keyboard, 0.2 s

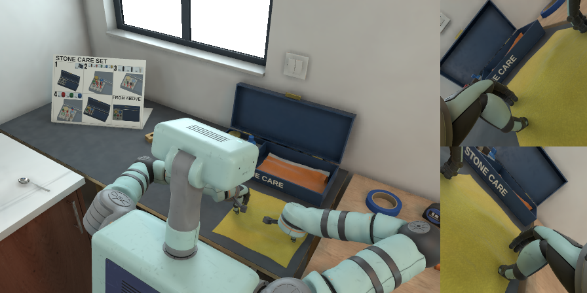R 262 834 733, 5 100 7, 53 -9 84, 36, tips 13 14 104, 17 61 105, 3 64 105. L 94 834 842, 5 100 8, -54 10 -84, 35, tips 13 -16 104, 17 -64 105, 4 -64 106. Base. Camera 849, 2 57 82, 100 -3 0

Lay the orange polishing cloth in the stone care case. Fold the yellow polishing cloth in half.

R> w1 x16 thumb 1 16 -3 index 0 -9 -2 middle 0 -5 -1 L> d1 w1 x3 thumb 0 -1 1 index 0 -1 0
